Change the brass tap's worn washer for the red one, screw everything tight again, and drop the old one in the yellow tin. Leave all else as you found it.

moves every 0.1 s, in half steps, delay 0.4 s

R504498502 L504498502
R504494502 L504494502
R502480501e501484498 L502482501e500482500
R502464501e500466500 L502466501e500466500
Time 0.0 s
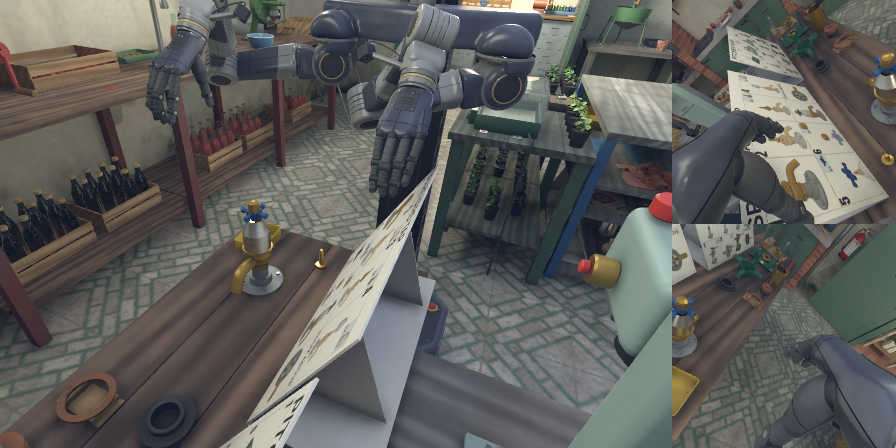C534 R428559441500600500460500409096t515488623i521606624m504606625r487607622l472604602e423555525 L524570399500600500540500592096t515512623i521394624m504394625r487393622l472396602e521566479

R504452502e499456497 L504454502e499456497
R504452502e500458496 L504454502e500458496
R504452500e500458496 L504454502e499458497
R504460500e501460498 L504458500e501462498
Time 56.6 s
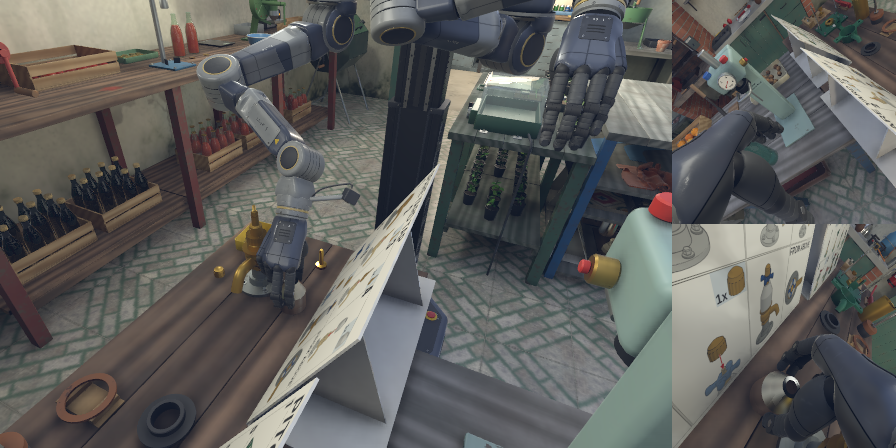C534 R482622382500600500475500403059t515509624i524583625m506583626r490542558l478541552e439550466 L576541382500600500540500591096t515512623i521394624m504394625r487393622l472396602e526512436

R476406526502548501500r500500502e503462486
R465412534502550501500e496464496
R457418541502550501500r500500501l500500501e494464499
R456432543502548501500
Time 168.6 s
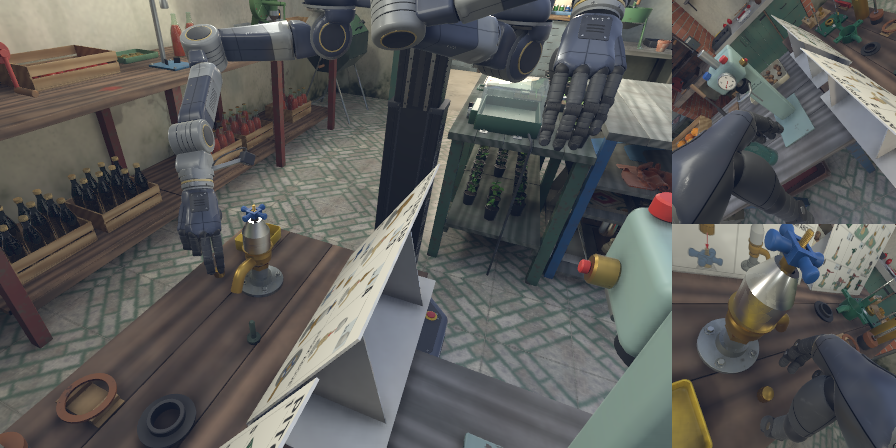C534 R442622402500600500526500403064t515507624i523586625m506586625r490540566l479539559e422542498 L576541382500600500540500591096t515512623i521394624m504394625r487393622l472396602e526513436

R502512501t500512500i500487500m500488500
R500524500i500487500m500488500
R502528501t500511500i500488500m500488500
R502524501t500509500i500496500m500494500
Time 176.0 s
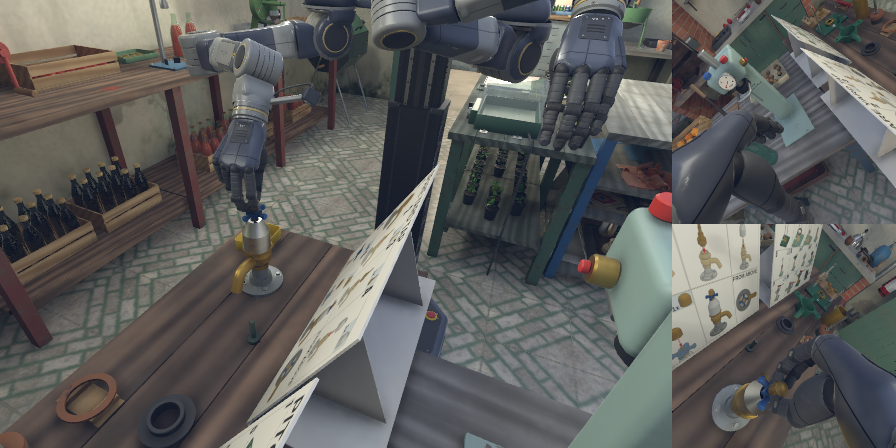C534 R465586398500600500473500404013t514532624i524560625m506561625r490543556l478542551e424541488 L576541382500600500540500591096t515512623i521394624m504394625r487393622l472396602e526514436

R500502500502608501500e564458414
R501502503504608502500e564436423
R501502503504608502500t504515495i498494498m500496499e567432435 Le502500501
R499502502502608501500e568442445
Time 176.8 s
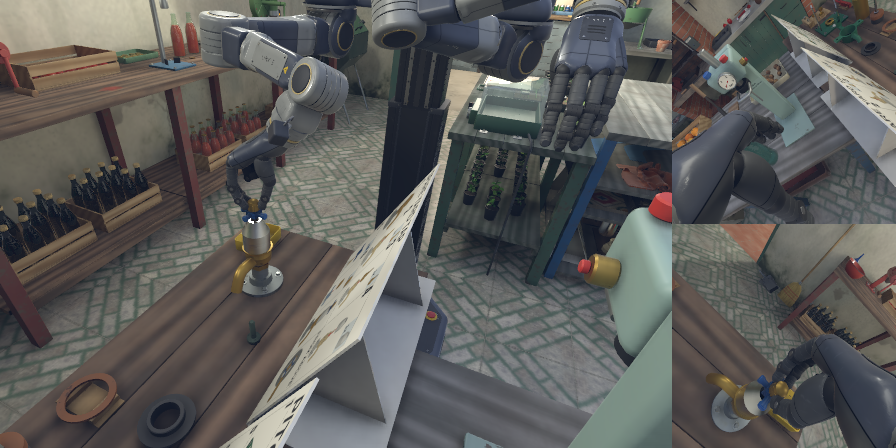C534 R465586398499600500405499531013t514532624i524560625m506561625r490543556l478542551e446528454 L576541382500600500540500591096t515512623i521394624m504394625r487393622l472396602e526513436

hold
R500500504501504498500t503511497i499494499m500496499
Rt501504499i500498499m500499499e503496499
R499500502501498498500t500499500i500501500m500501500e504486500
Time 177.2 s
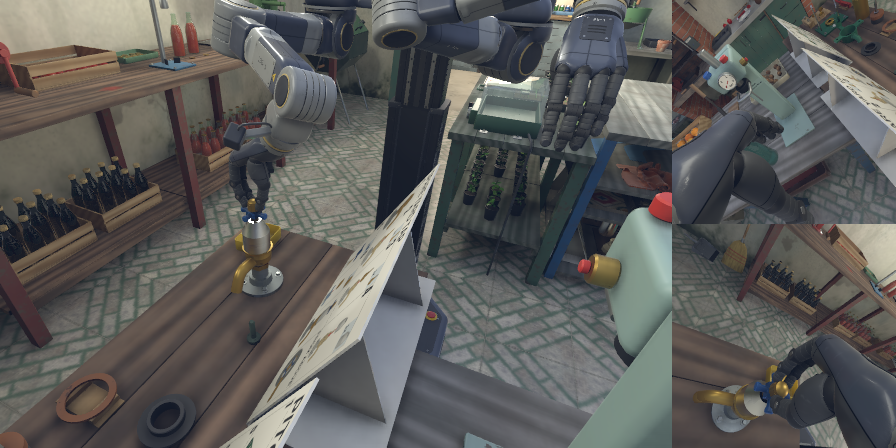C534 R465586397499600500423499564013t514532624i523561625m506561625r490543556l478542551e454523448 L576541382500600500540500591096t515512623i521394624m504394625r487393622l472396602e526513436

R499500502499482497500t499498500i500502500m500503500e501476503
R501500503499446497500t500497500i500504500m500504500e492450516
R501500503501414498500t500496500i500505500m500505500e480438530
R500498504500398500500m500504500r500500503l501498502
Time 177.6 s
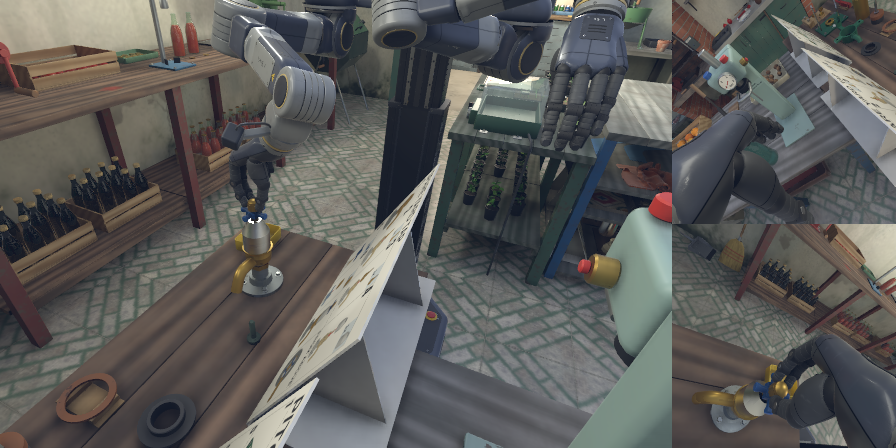C534 R465586397499600500424499564015t514531624i524561625m506561625r490543556l478542551e455521448 L576541382500600500540500591096t515512623i521394624m504394625r487393622l472396602e526513436

R502498505500394500500t501498500i500503500r500499504l501498505
R503498504500396500500r500498507l500499504
R502498501500396500500r500499504l500499503e445480569
R502498501499396497500r500501503l500500502e437500580
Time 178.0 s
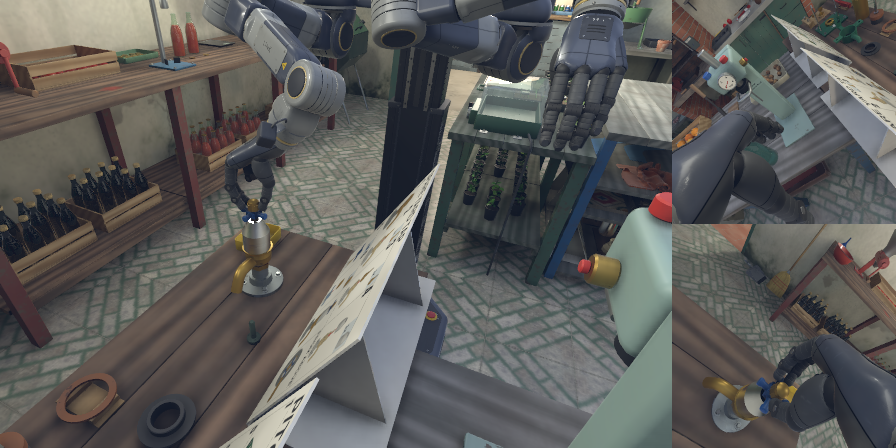C534 R465586397500600500403500523023t514527624i524565625m506566625r490543556l478542551e452513452 L576541382500600500540500591096t515512623i521394624m504394625r487393622l472396602e526513436

R503498504499396497500r500500502e428532589
R501498503498402499500r500500502l500500502e433552587
R500498500498408499500e447556578
R500498500498416499500r500500502l500500502
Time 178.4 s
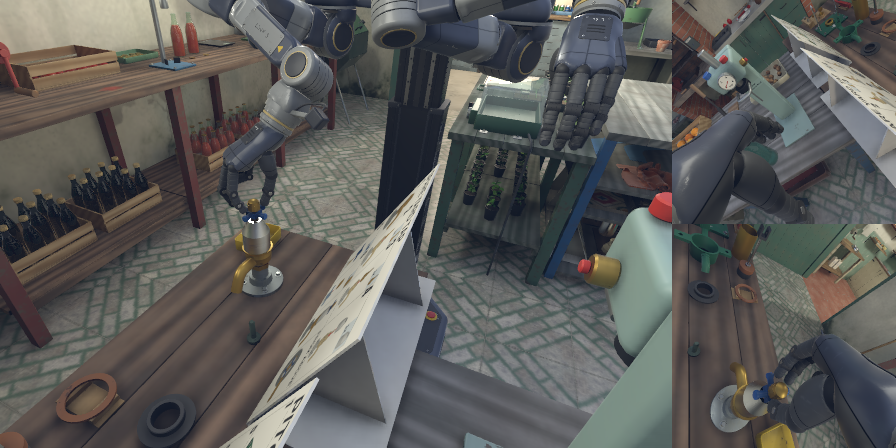C534 R465586398500600501422500437026t515526624i524567625m506568625r490541563l478539556e437507470 L576541382500600500540500591096t515512623i521394624m504394625r487393622l472396602e526513436

R500498500499426497500r500499501
R501498498499432497500r500499501l501500501
R503498499498432499500r500499501
R502498501500432500500
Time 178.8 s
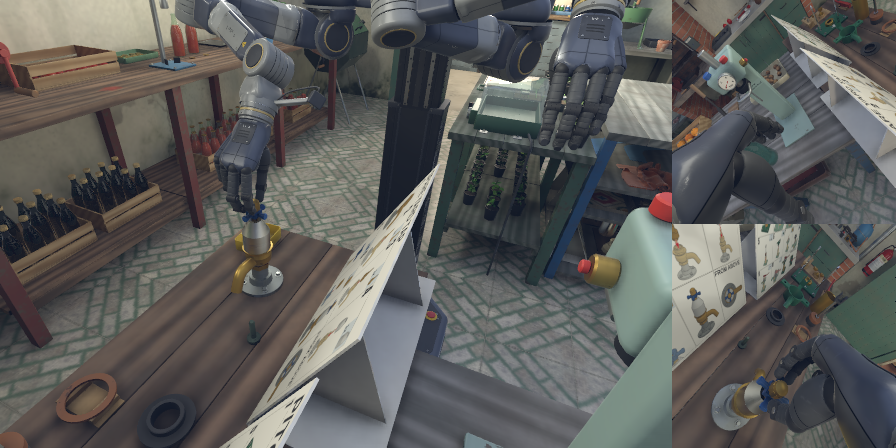C534 R465586398499600500482500402026t515526624i524567625m506568625r490541565l478539558e425517487 L576541382500600500540500591096t515512623i521394624m504394625r487393622l472396602e526513436

R500498500500432500500
R500500500498426499500
R501500503500418500500
R504498502499408502500
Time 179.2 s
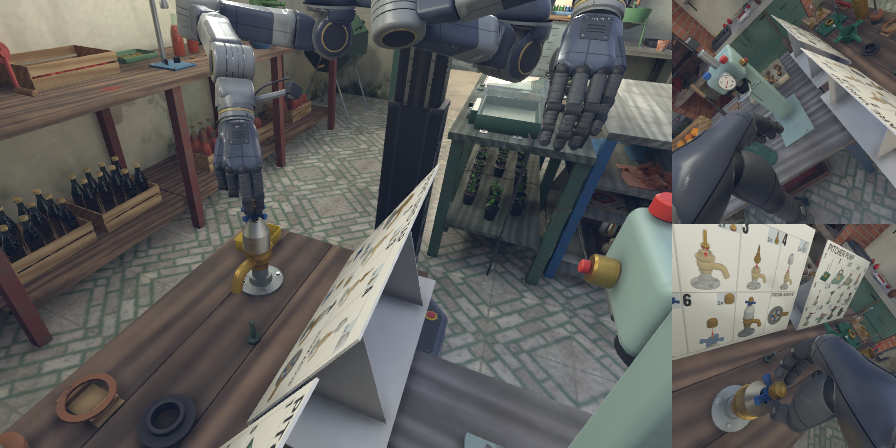C534 R465586398500600501533501406026t515526624i524567625m506568625r490540566l479539559e423526492 L576541382500600500540500591096t515512623i521394624m504394625r487393622l472396602e526513436

R504498502499400502500e532522424
R504500502499396502500
R503500499499394502500e556490398
R504500502500408500500
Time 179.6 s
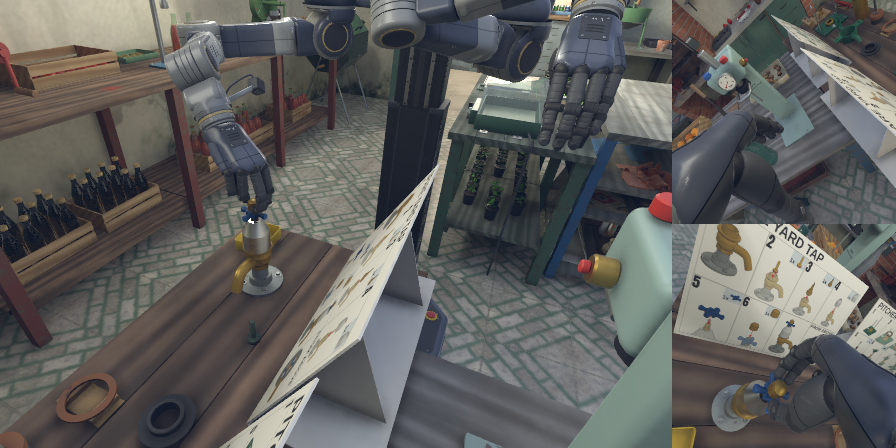C534 R464586398500600501576500435026t515526624i524567625m506568625r490540566l479539559e424536488 L576541382500600500540500591096t515512623i521394624m504394625r487393622l472396602e526513436

R504496502502448501500
R501496503501484503500
hold
hold
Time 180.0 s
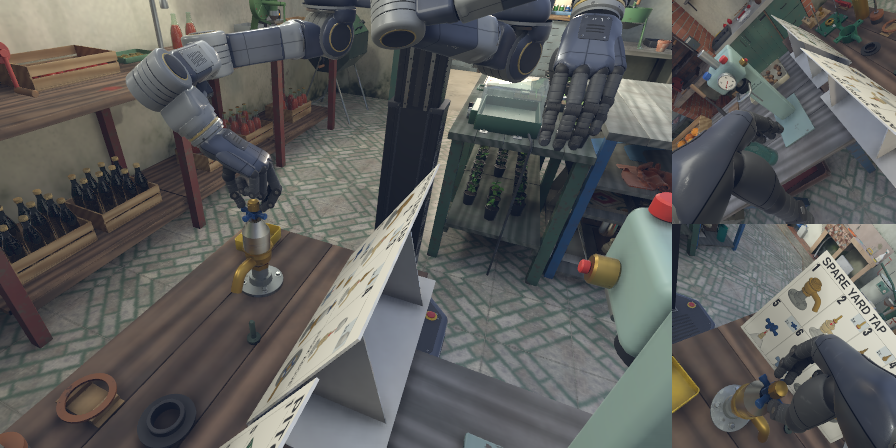C534 R465586398500600500600500507026t515526624i524567625m506568625r490540566l479539559e432539470 L576541382500600500540500591096t515512623i521394624m504394625r487393622l472396602e526513436

R502500501
hold
R503502499
R503502499
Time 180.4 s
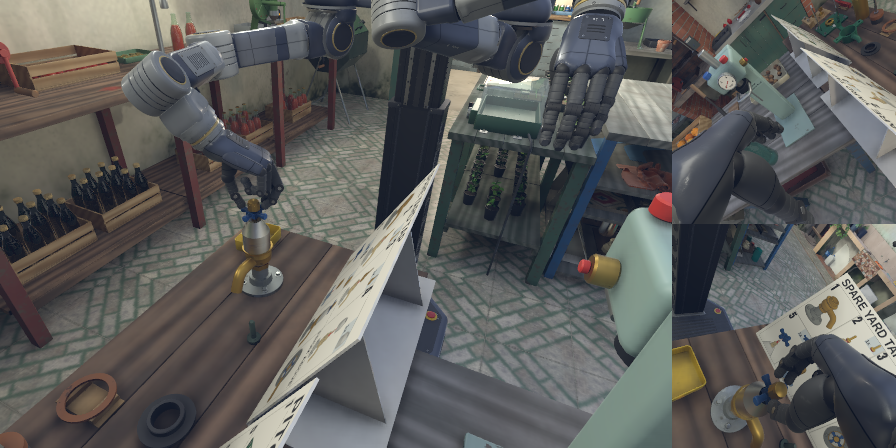C534 R465585398500600500598500521026t515526624i524567625m506568625r490540566l479539559e437538464 L576541382500600500540500591096t515512623i521394624m504394625r487393622l472396602e526513436

hold
hold
Rt500501500i500499500m501499500
Rt500505500i500491500m501491500
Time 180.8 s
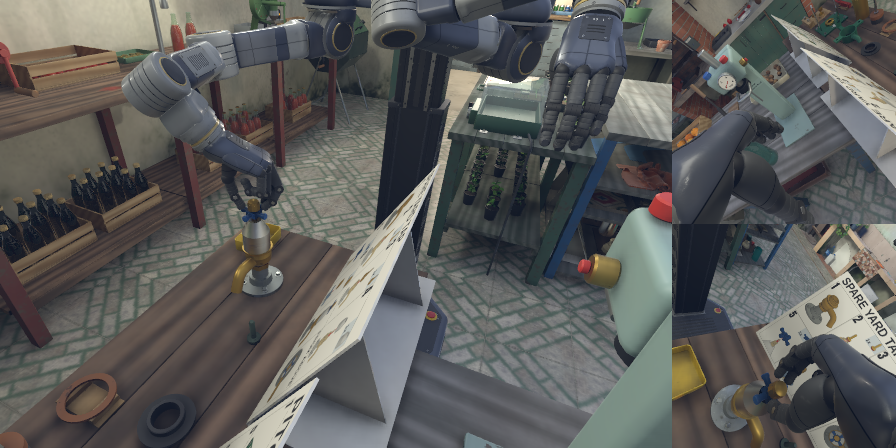C534 R465586397500600500598500521026t515526624i524567625m506568625r490540566l479539559e437538464 L576541382500600500540500591096t515512623i521394624m504394625r487393622l472396602e526513436

hold
Rt500505500i500495500m500495500
Rt500501500
R501498503t501510497i499494498m499496498r500500498l500500499
Rt502520493i498489496m499491496r500500497l500500497
Rt502525490i498486495m499488494
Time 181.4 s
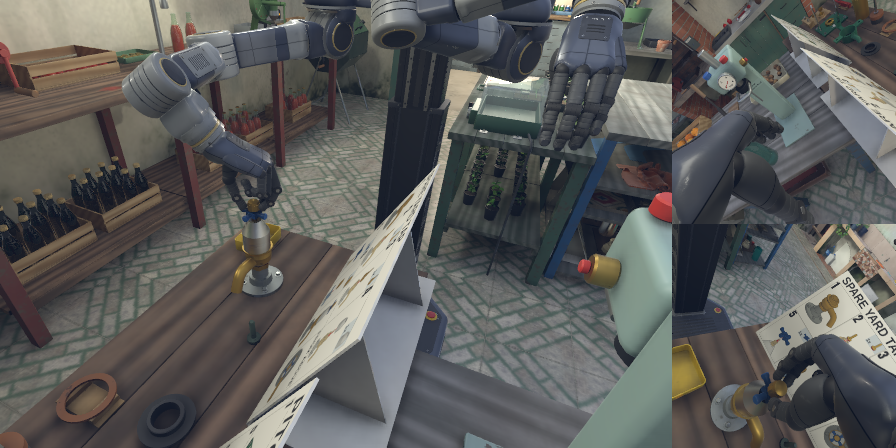C534 R465586397500600500598500521017t515529624i524562626m507561625r490540566l479539559e437538463 L576541382500600500540500591096t515512623i521394624m504394625r487393622l472396602e526513436

Rt502523491r500500497l501501497
R503498504500532500500t503523491i497485495m500489495r500500497l501501498e479502528
R503498504500574500500t503522492i497486495m500490496l501501498
R502498505500598500500r500500497l500500498e447508587
R503498504500606500500t504524491l500500498
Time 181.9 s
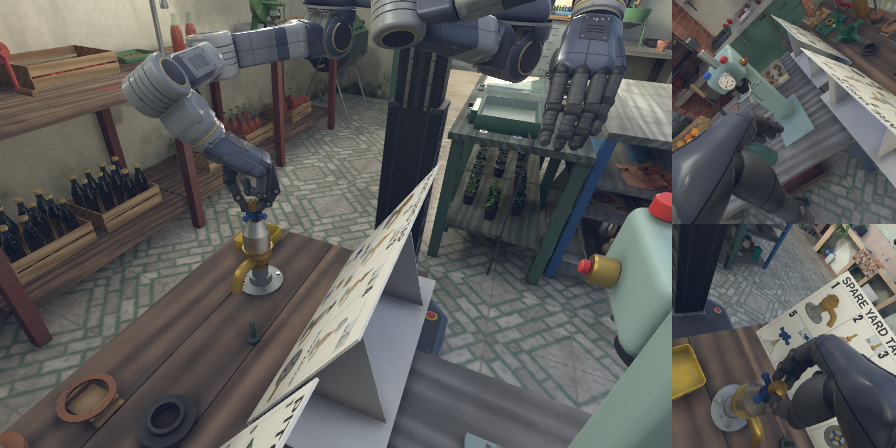C534 R465586397500600500598500521013t515532624i524561625m506559625r490540564l479539557e437538464 L576541382500600500540500591096t515512623i521394624m504394625r487393622l472396602e526513436

R503498504500602500500r500501497l500500498e464486580
R504498502498596499500l500501498e474462565
R504498502498588499500m499489495r500501498e485442544
R504498502498576499500
